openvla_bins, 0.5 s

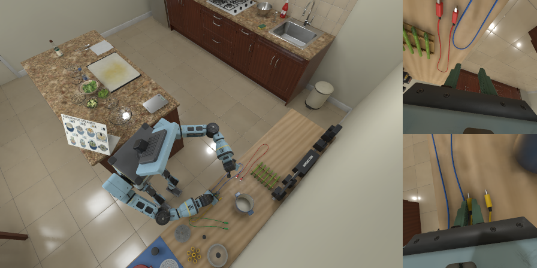R 121 495 1598, 46 9 88, 66 63 -41, 11. L 263 238 1599, 30 4 95, -86 -43 29, 41. Base. Camera 1643, -2 -52 -85

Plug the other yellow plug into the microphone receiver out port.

105 127 72 128 133 135 0 124 137 125 128 130 131 95 128 128 128
